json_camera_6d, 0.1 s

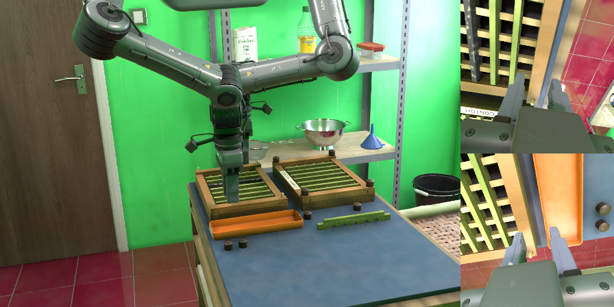R 2 100 1248, 5 94 32, 20 31 -93, 35. L 36 7 1525, 5 94 33, -20 -31 93, 35. Base. Camera 594, -5 -94 -33
{"right": {"position": [0.002, 0.100, 1.248], "rotation": [0.978, -0.117, 0.174, 0.202, 0.308, -0.930], "gripper": 0.035}, "left": {"position": [0.036, 0.007, 1.525], "rotation": [-0.978, 0.116, -0.171, -0.199, -0.311, 0.929], "gripper": 0.035}, "base": [0.000, 0.000, 0.000]}

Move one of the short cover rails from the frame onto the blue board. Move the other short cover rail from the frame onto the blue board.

{"right": {"position": [-0.001, 0.098, 1.266], "rotation": [0.978, -0.116, 0.174, 0.202, 0.310, -0.929], "gripper": 0.035}, "left": {"position": [0.036, 0.007, 1.525], "rotation": [-0.978, 0.117, -0.171, -0.199, -0.310, 0.930], "gripper": 0.035}, "base": [0.000, 0.000, 0.000]}
